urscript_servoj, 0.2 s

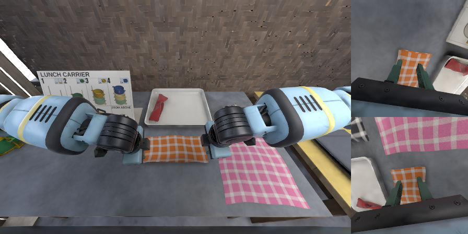R joints 128 36 -107 129 71 -77 1, 435 -127 895, 30 0 -95, -95 -8 -30, 36. L joints 124 37 -106 132 68 -80 12, 421 128 885, 31 0 -95, 95 8 31, 36. Torso joints 395. Base. Head 0 46. Camera 199 0 1300, 70 0 -72, 0 -100 0
servoj([2.2346, 0.6349, -1.8752, 2.2464, 1.2476, -1.3423, 0.0132]) # right
rq_move(171) # right
servoj([2.1673, 0.6456, -1.8418, 2.2962, 1.1809, -1.3945, 0.2163]) # left
rq_move(171) # left
set_torso([0.395])
set_base([0.000, 0.000, 0.0000])
set_head([0.0010, 0.7990])

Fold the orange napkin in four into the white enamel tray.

servoj([2.2165, 0.6157, -1.8686, 2.1435, 1.3433, -1.3023, -0.1835]) # right
servoj([2.1474, 0.6272, -1.8222, 2.2325, 1.2689, -1.3857, 0.2575]) # left
set_torso([0.402])
